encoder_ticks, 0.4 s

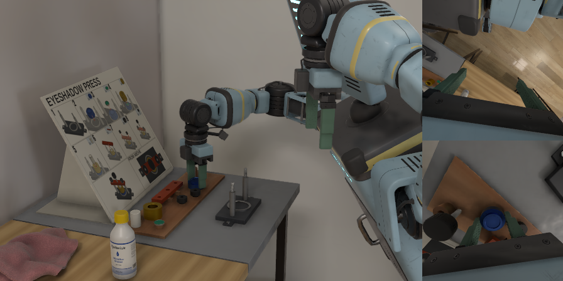R joints 124 66 -93 103 92 -91 6, 496 -384 29, 0 0 -100, -50 86 0, 51. L joints 18 134 65 110 -30 107 -119, 284 231 370, 0 0 -100, 0 100 0, 110. Torso joints 371. Base. Camera 519 1249 693, -4 -95 -31, -100 4 -1
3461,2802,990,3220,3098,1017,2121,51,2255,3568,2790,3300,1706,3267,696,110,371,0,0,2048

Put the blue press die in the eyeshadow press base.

3487,2797,1025,3310,3131,970,2126,43,2255,3567,2790,3301,1706,3267,696,110,371,0,0,2048
